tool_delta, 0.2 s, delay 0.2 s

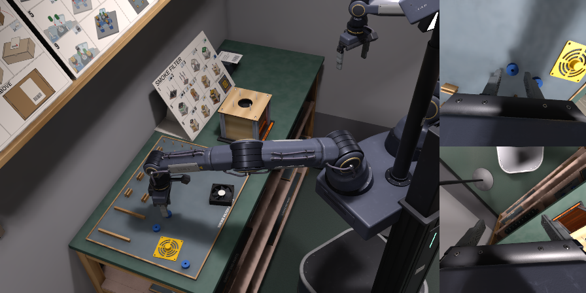R 426 1018 1467, 0 100 0, -86 0 -52, 110. L -274 1289 1024, 0 100 0, -8 0 -100, 44. Base. Camera 1345, -5 70 71, 100 7 0

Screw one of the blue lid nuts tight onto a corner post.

R500500500500500500500 L499499533500501503494 B500500500
